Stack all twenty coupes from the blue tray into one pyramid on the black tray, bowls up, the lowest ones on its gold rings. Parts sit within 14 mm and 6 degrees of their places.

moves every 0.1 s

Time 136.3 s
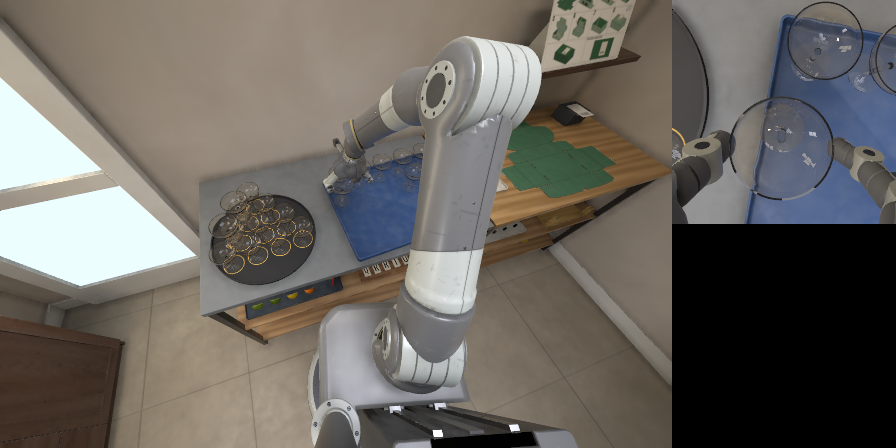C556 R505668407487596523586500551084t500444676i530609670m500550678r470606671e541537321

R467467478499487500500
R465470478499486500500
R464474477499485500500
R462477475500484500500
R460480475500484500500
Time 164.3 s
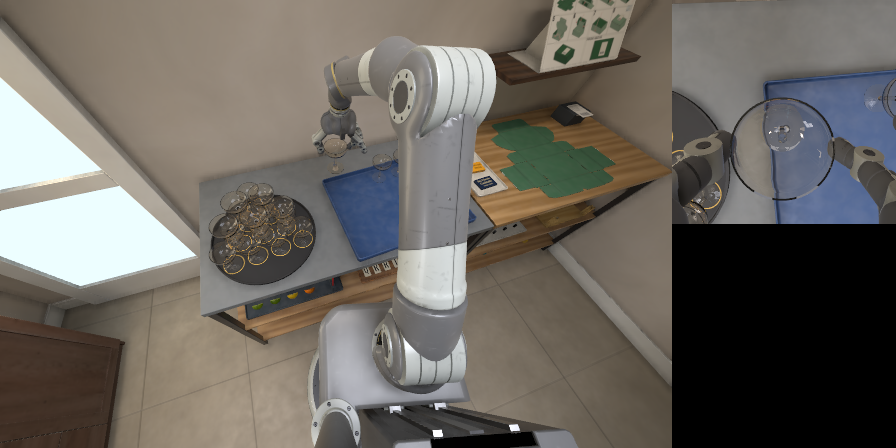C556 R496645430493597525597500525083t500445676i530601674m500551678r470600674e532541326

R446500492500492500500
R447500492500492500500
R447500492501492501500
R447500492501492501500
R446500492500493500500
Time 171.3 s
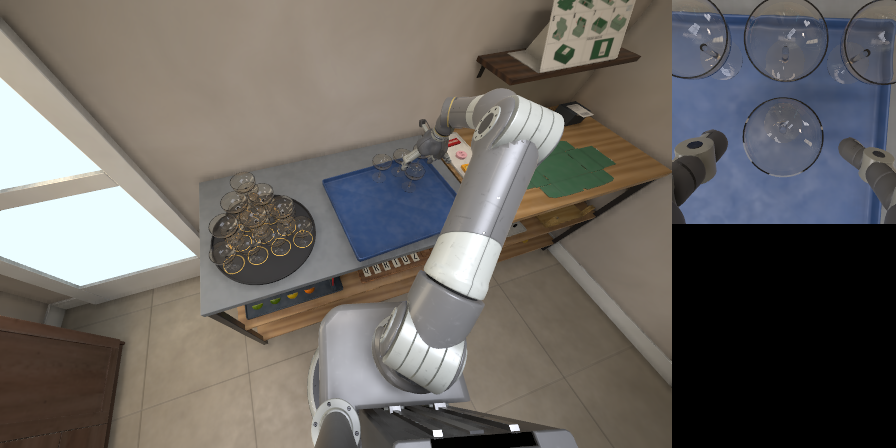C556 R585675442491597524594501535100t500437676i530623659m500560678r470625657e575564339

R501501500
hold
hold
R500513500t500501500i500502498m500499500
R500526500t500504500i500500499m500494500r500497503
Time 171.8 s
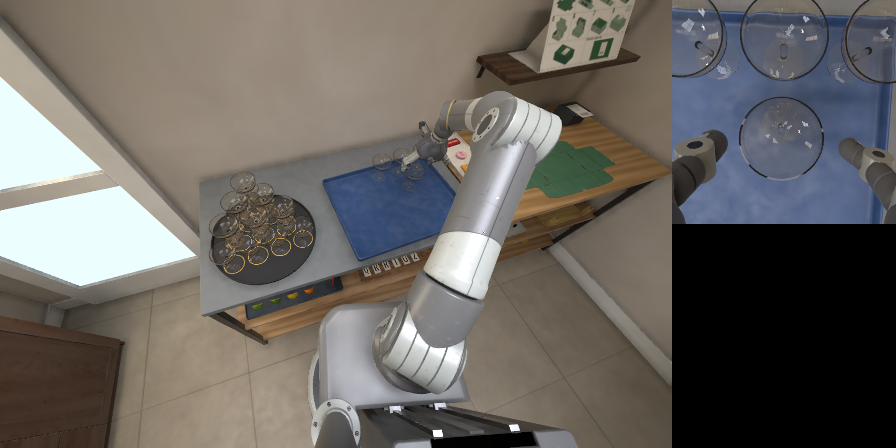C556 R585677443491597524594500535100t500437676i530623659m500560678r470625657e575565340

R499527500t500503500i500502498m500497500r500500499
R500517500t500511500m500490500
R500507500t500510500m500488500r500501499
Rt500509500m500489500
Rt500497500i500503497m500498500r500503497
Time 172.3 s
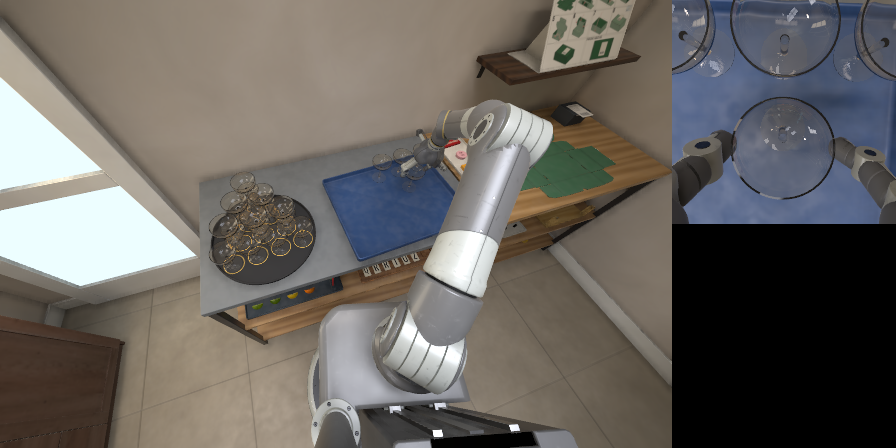C556 R585686442491597524594500535085t500444676i530621660m500552678r470622660e576569342

Rt500499500i500499501m500494500r500499501
Rt500501500i500495504r500495504
Rt500505500i500494505m500492499r500494505
Rt500506500i500494505r500494505
Ri500494504r500494504
hold
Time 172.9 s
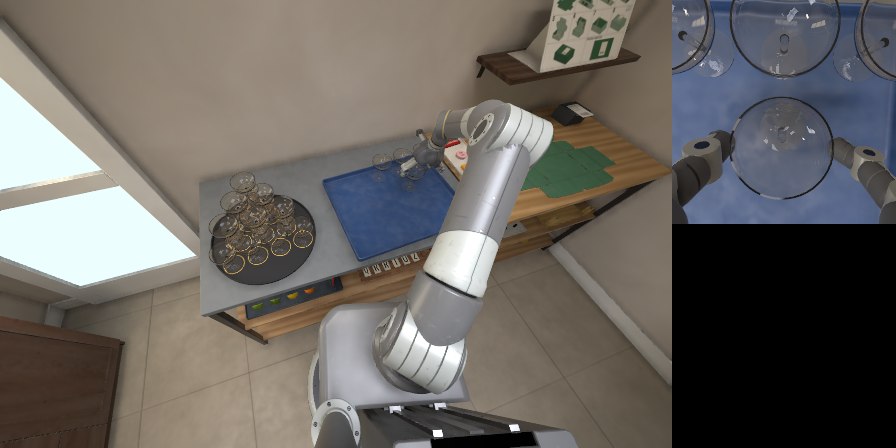C556 R585686442491597524594500535085t500443676i530612667m500551678r470612667e576569342

Ri500497502r500497502
R499496499i500494503r500494504
R497491497
R494481495i500495503r500496502
R490473492i500494503r500498501
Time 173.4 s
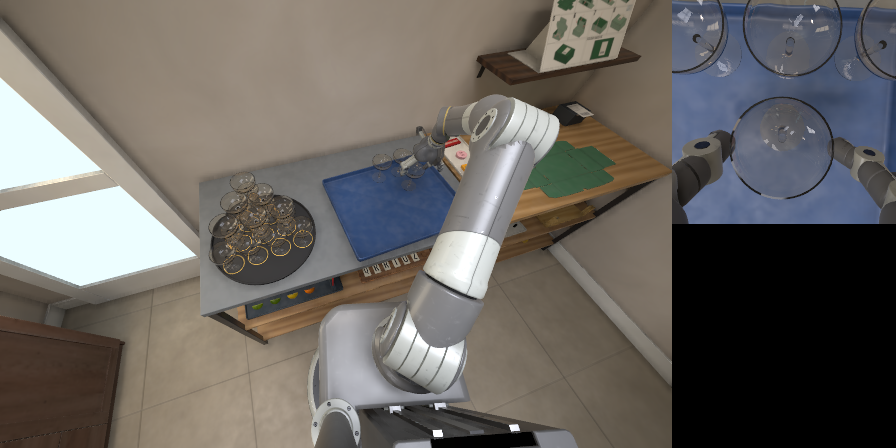C556 R583682441491597524594500535085t500443676i530605671m500551678r470606671e575566340

R483465487500499500500r500498501
R476462482500498500500r500497502
R469463480500497500500
R465467479499496500500
R461471479499495500500e485474478
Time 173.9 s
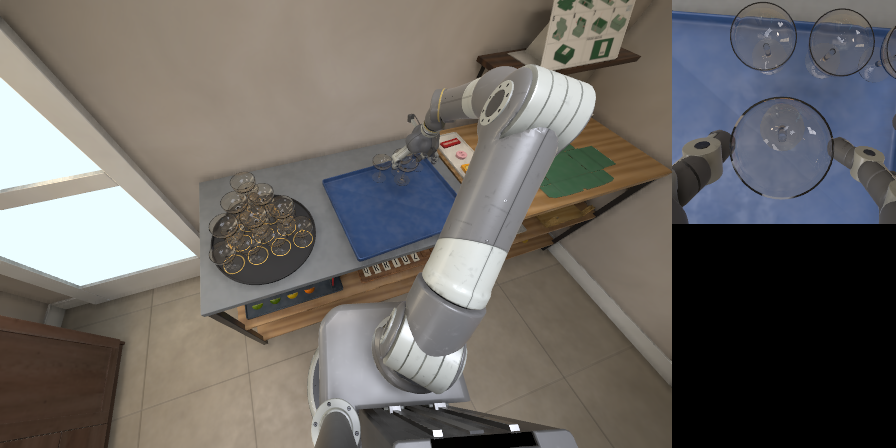C556 R568661430490597524592499539085t500443676i530600673m500551678r470603673e567549329

R457475479499494500500
R456477479499494500500
R454478480500494501500
R455480481500493501500
R455481481499493500500
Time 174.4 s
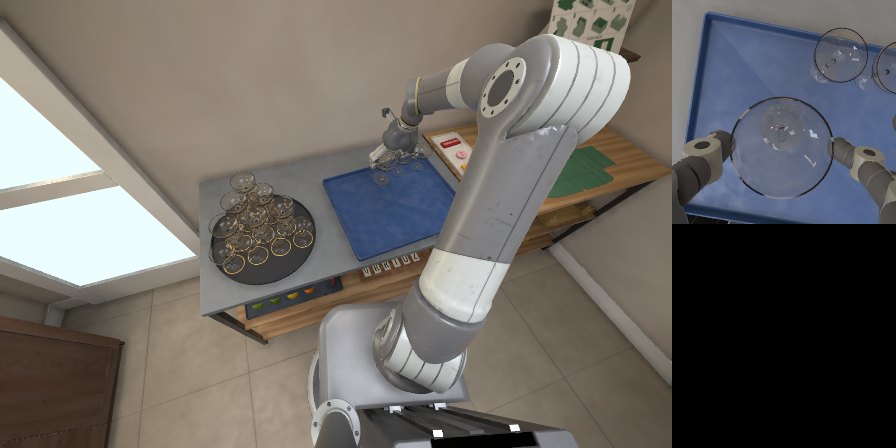C556 R543649419487596523587499550085t500443676i530600673m500551678r470602673e558536317

R455481481499493500500
R454481481499493501500
R454481481499493501500
R454482481500493500500
R454481481500492500500
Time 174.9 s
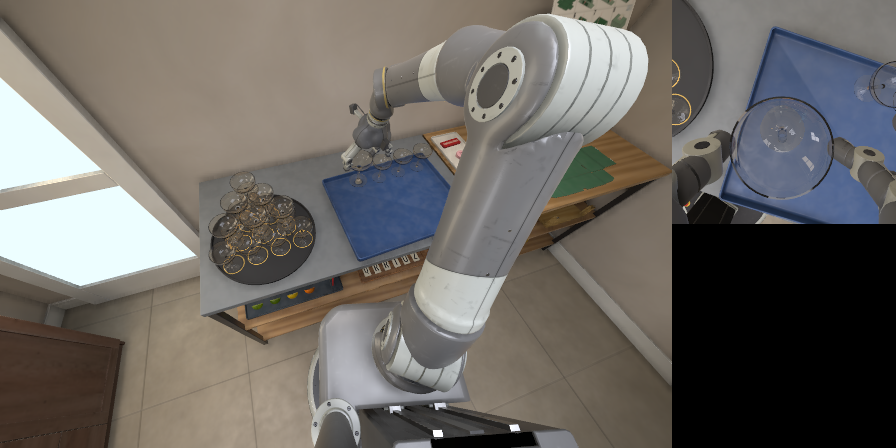C556 R521640409485596521580499560085t500443676i530600673m500551678r470602673e548529308

R454481480499492500500e490493487
R454482481499492500500
R455483482500493501500
R453483481500493501500
R453483480499492500500
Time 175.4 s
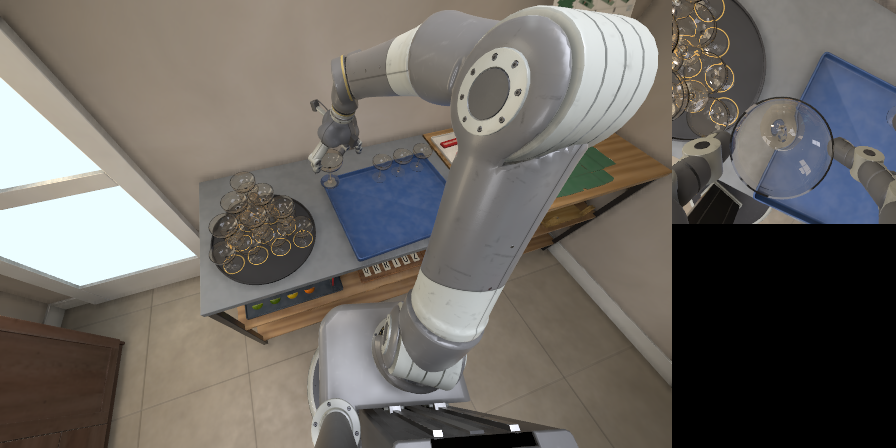C556 R493630397482597518570500572085t500443676i530600673m500551678r470602673e542526300

R454484481499492500500
R453485481500493501500
R453487480500493501500
R452488479500493500500
R452490479500494500500
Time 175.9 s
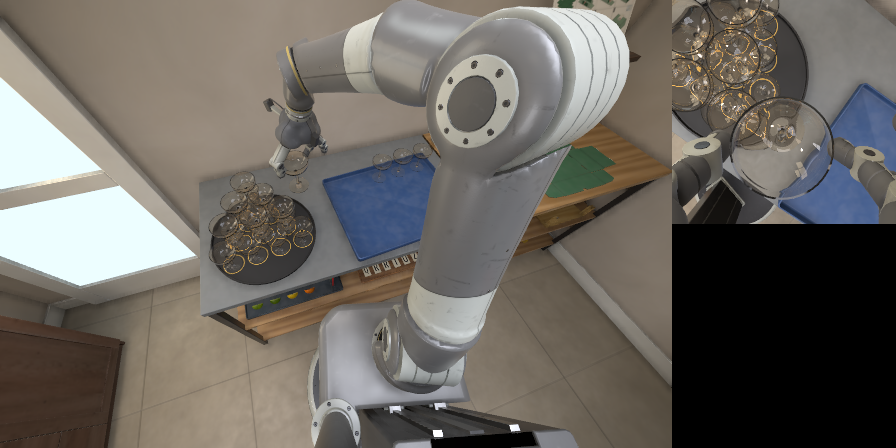C556 R467622386480597516559499580085t500443676i530600673m500551678r470602673e535525298

R452492479500494501500
R452494479500494501500
R452496479499495500500
R452497479500495500500e487506512
R452499479500496501500
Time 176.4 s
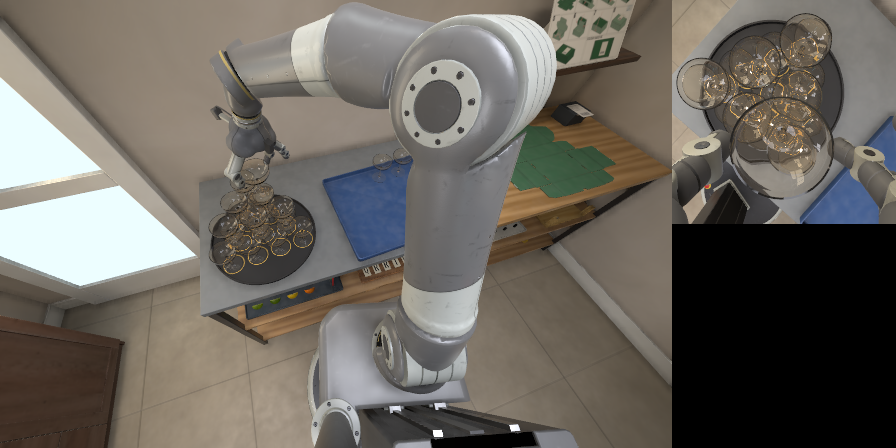C556 R440620374478597513551500586085t500443676i530600673m500551678r470602673e528527301

R455503479500497501500
R457507480500497501500
R465511484
R475512489
R486510494
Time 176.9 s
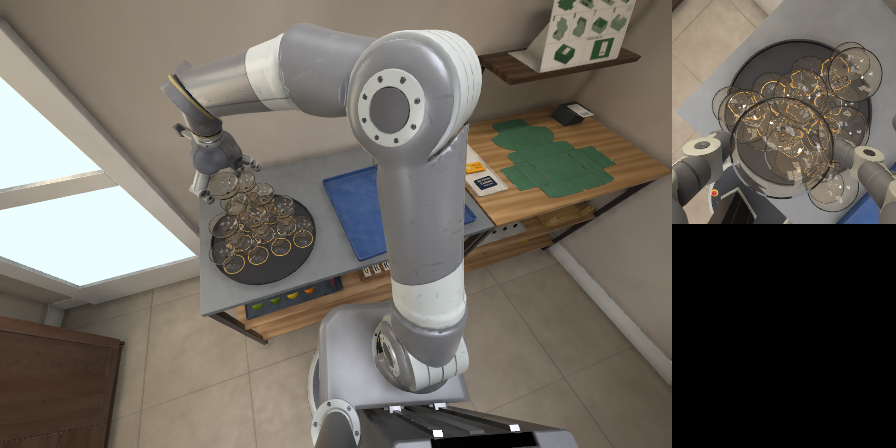C556 R421625365477597512548500587085t500443676i530600673m500551678r470602673e519531307

R493507497
R497504498
hold
hold
hold
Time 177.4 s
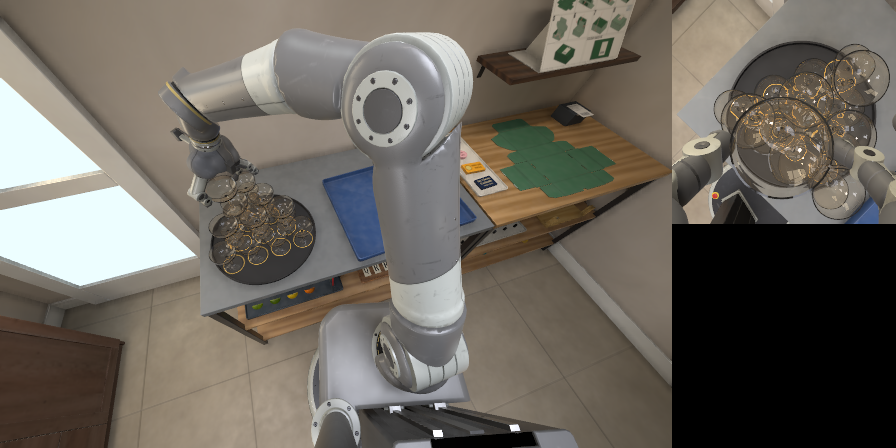C556 R420627364477596513548500587085t500443676i530600673m500551678r470602673e517532308

hold
R501506500
R501512500
R501512500
R500506500t500504500m500494500r500501499
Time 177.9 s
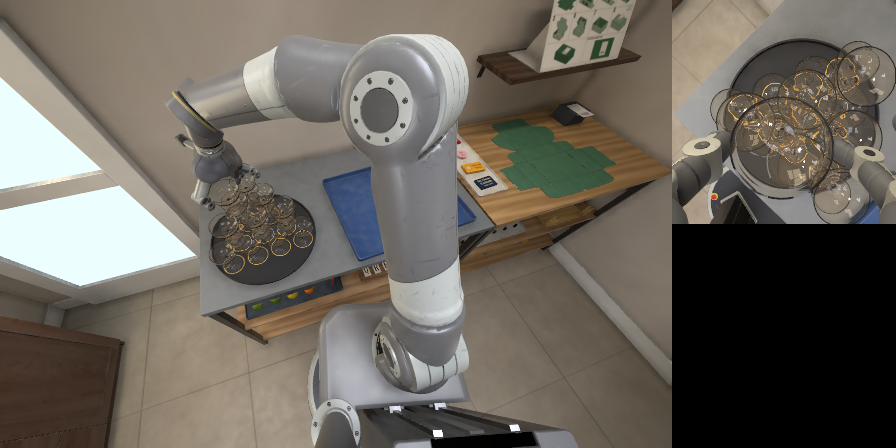C556 R420631364477597512548500588085t500443676i530600673m500551678r470602673e517532309

R500502500500500499500t500501500m500498500r500500499
R500500500499500498500t500499500m500501500r500500501
Rt500498500m500502500
Rt500496500m500503500r500499501
Rt500495500m500504500r500501499
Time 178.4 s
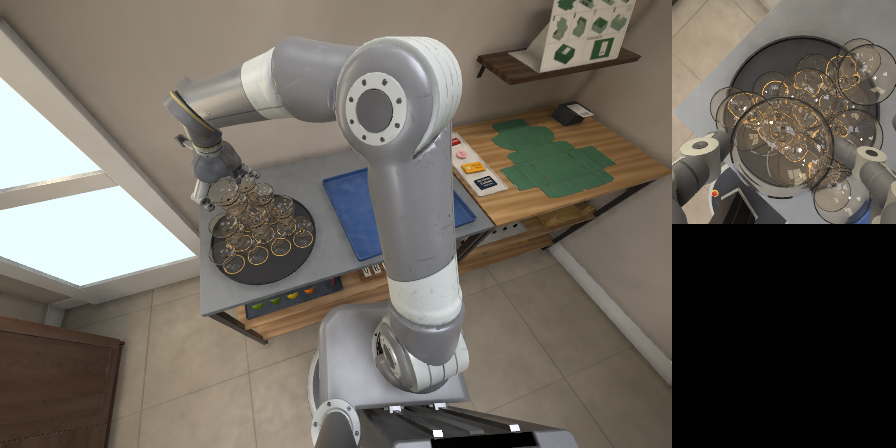C556 R420631364479597512548500588090t500440676i530600673m500554678r470601675e516533310

R501499500i500512493m500506500r500510493
R500496500t500499500i500515491r500520486
R500490499i500516490
R500481499i500513491r500512491
R502475501t500499500i500509493m500502500
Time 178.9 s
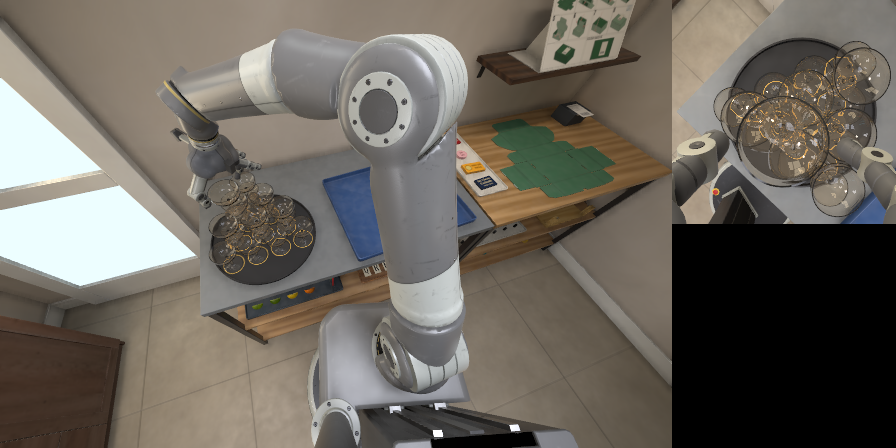C556 R420625364479597512548500588097t500439676i530620661m500559678r470616664e517532308

R512476508i500506495m500502500r500505496
R525481516
R536487524r500505496
R543494529500499499500r500505495e520497502
R545502531499498499500r500504496
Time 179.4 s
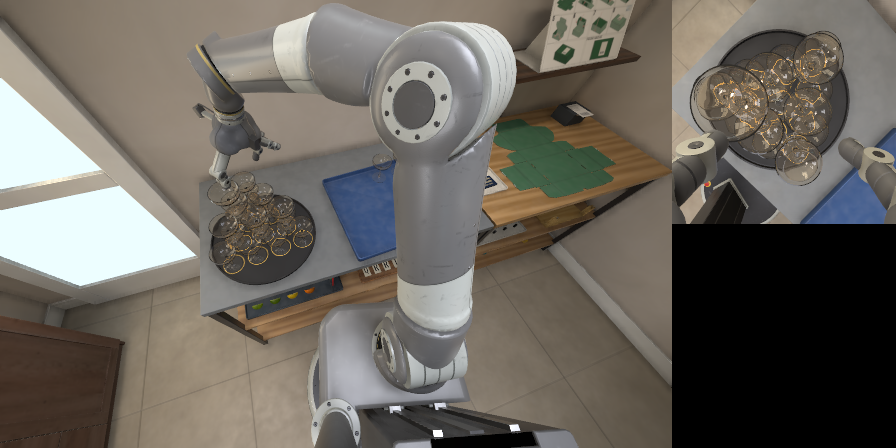C556 R437618376479597512547500588099t500438676i530624657m500560678r470621661e524529306

R545507531499497499500r500504496
R544512530499497498500r500503497
R543514530499497498500
R542517530499497498500
R542518530500497498500r500503497
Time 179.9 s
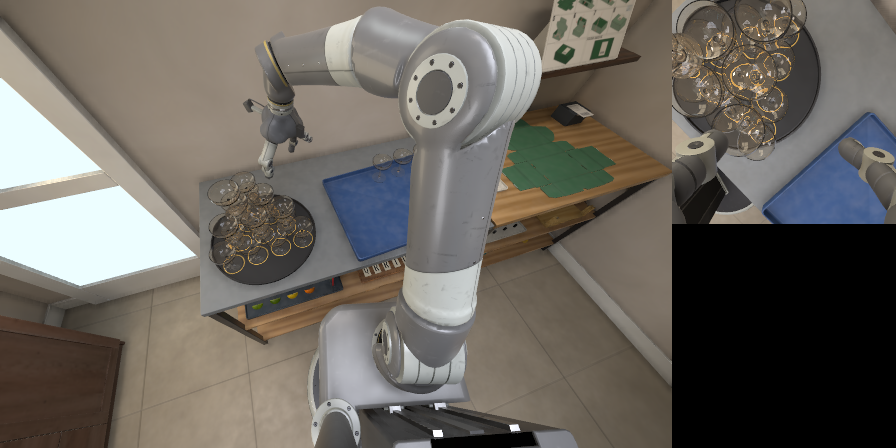C556 R458625391481598509542500591100t500438676i530624657m500560678r470619662e532531312

R542518530500497498500r500503497
R542519529499497498500r500503497
R542519530499496498500r500503497
R542519530500496498500e516514521
R541519529500496498500r500505496
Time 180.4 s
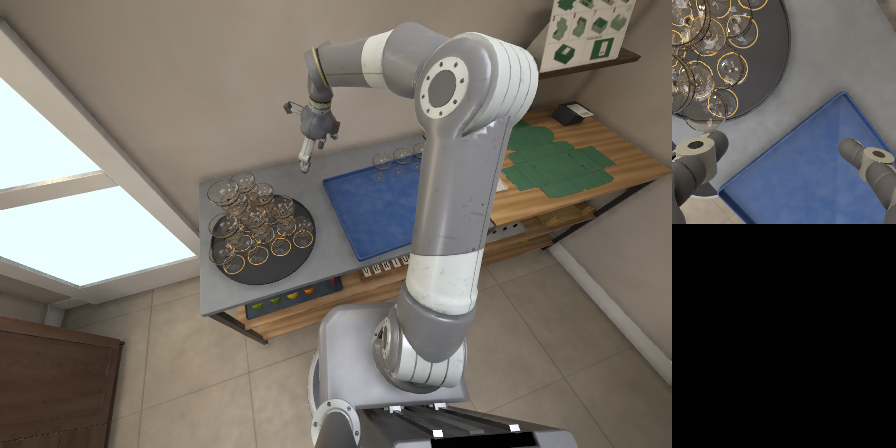C556 R483636409484598506535500594100t500438676i530624657m500560678r470616665e540538322

R541520529500496498500
R541520530500496498500r500506495
R541520529500497498500r500505496
R542520529500497498500r500505496
R541520529500496498500
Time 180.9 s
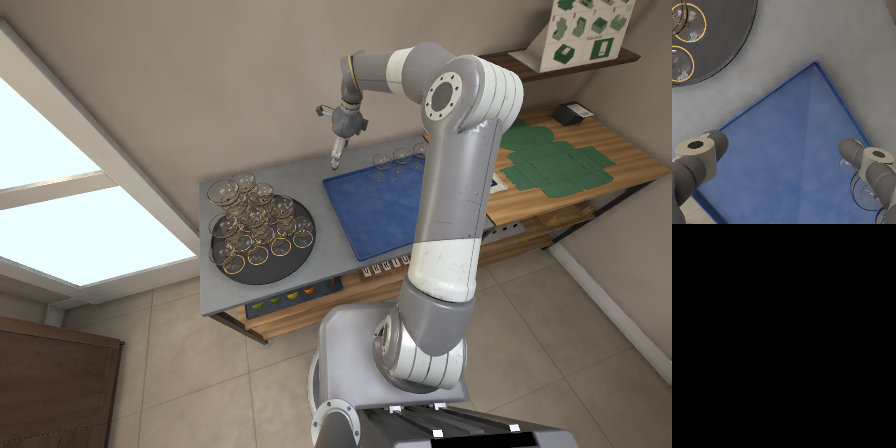C556 R503646424486599504529500596100t500438676i530624657m500560678r470623659e547548334

R541521529500496498500
R541521529500497498500r500502498
R541521529500497498500
R541521529500497498500
R540522528500497498500e511534520
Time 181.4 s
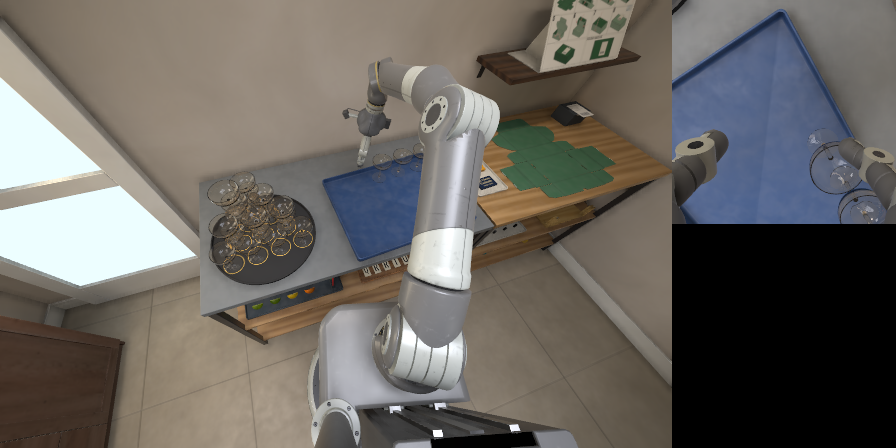C556 R526658440489599502522501598100t500438676i530624657m500560678r470623659e552563346

R541523528500498498500
R540524527501498499500
R536525526501498499500
R530523521
R523520516
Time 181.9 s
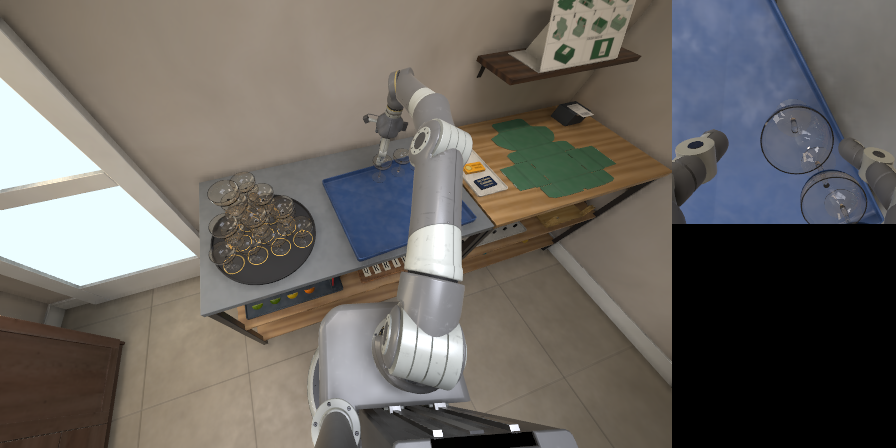C556 R547672455491600501518501598100t500438676i530624657m500560678r470623659e555586356

R516514511
R509509507
R504504503
hold
R500499500
